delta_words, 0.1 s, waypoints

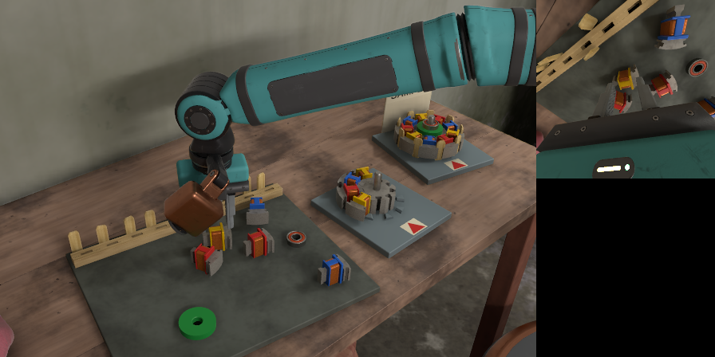R -88 640 788, 0 100 0, 98 0 21, 37. Camera 710, 0 57 82, 100 0 0

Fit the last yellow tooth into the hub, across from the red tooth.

R down 11 away 1 tipaway 0
